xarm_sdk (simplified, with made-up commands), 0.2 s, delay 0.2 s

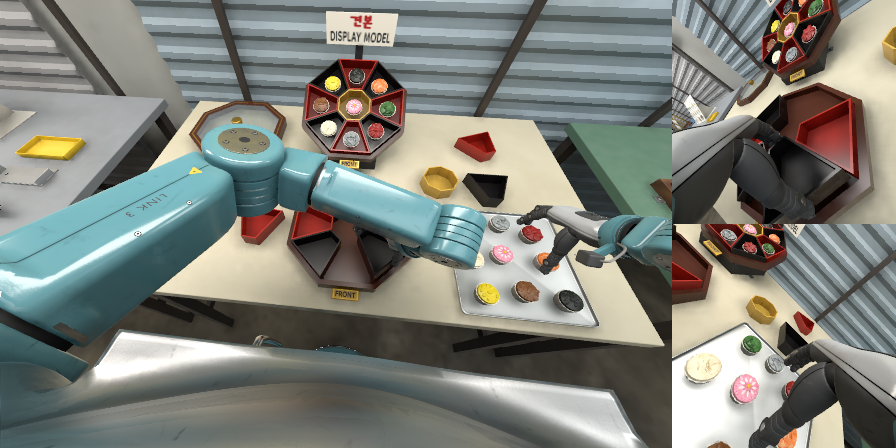R 408 -391 84, 0 1 -100, 100 5 0, 96, tips 15 -11 123, 21 105 124, 4 105 125. L 375 -61 68, -1 1 -100, -70 -71 0, 87, tips 15 3 125, 21 -99 126, 4 -99 125. Base. Head 6 57. Camera 127 7 528, 54 6 -84, 11 -99 0
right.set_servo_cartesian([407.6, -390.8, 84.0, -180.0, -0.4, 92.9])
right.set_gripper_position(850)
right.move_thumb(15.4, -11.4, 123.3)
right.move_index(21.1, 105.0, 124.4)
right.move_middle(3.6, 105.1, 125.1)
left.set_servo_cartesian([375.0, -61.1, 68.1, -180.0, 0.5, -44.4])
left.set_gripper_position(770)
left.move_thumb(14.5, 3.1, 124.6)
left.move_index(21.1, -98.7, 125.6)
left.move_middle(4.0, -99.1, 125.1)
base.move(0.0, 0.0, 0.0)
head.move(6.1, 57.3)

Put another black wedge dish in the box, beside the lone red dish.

right.set_gripper_position(849)
right.move_thumb(15.5, -11.7, 123.0)
right.move_index(21.1, 104.9, 124.1)
right.move_middle(3.7, 105.3, 125.1)
left.set_servo_cartesian([375.3, -64.3, 47.1, -180.0, 0.5, -44.4])
left.set_gripper_position(639)
left.move_thumb(15.2, -28.9, 124.7)
left.move_index(20.3, -76.9, 127.6)
left.move_middle(4.1, -87.3, 125.2)
